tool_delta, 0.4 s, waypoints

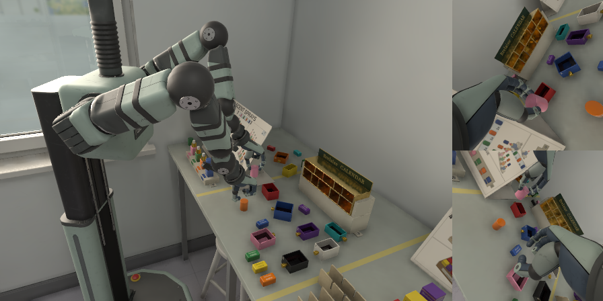R 66 580 789, -1 100 0, 77 1 64, 12, tips 14 22 91, 14 57 91, 6 37 63, -8 34 56. L 118 569 971, 0 100 0, -99 0 -15, 23, tips 13 -22 104, 20 -58 105, 5 -57 105, -9 -34 49. Base. Camera 708, 1 46 89, 100 -2 0

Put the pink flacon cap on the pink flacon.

R500500500500500500499t500499500i500500500m500500500r500500499 L500500496500500500485t501488497i499506499m500505498r500499498 B500500500
